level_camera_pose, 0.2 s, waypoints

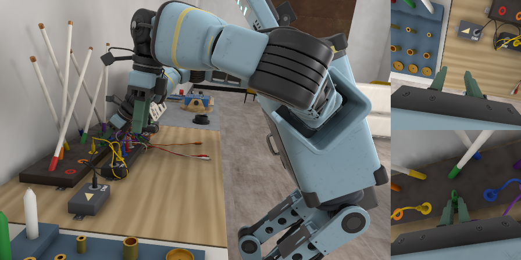R -319 365 1057, -59 80 4, 7 0 100, 12. L -110 177 630, -9 100 0, 7 0 100, 42. Base. Camera 421, 2 27 96, 100 -9 0
R420591514441580504507500600012 L472544407491600500507500600042 B500500500

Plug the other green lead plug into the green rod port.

R420594514442582504507500600000
